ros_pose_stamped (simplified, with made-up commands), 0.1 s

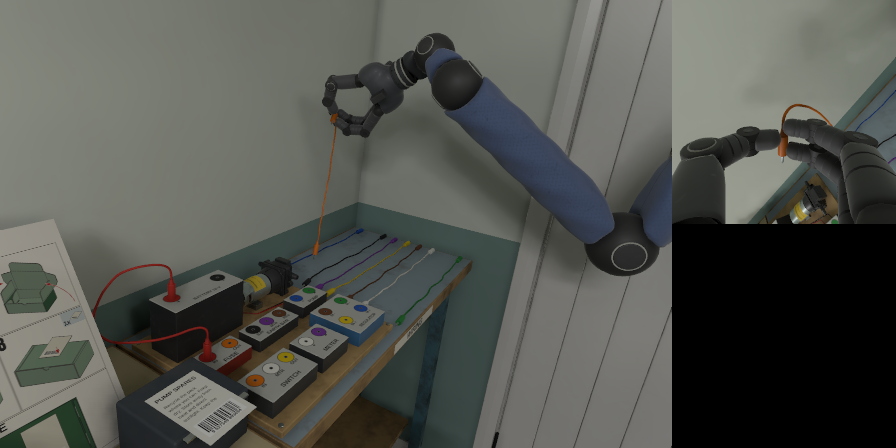R 908 -488 1195, 76 -34 -55, -64 -31 -70, 3, tips 0 -15 158, 15 8 160, -15 13 160. Base. Camera 742 553 1304, 13 -94 -33, -98 -16 8
pose: {position: {x: 0.9081, y: -0.4877, z: 1.1949}, orientation: {x: -0.670, y: 0.571, z: -0.456, w: 0.132}}
gripper: {position: 0.0033}
thumb: {thumb_x: 0.0000, thumb_y: -0.0151, thumb_z: 0.1577}
index: {index_x: 0.0152, index_y: 0.0080, index_z: 0.1599}
middle: {middle_x: -0.0152, middle_y: 0.0135, middle_z: 0.1600}
base: {forward: 0.0000, left: 0.0000, turn_left: 0.000}

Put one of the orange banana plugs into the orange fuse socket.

pose: {position: {x: 0.9016, y: -0.4799, z: 1.2028}, orientation: {x: -0.699, y: 0.497, z: -0.504, w: 0.106}}
gripper: {position: 0.0000}
thumb: {thumb_x: 0.0000, thumb_y: -0.0094, thumb_z: 0.1543}
index: {index_x: 0.0152, index_y: 0.0024, index_z: 0.1563}
middle: {middle_x: -0.0152, middle_y: 0.0081, middle_z: 0.1575}
base: {forward: 0.0001, left: 0.0000, turn_left: 0.000}
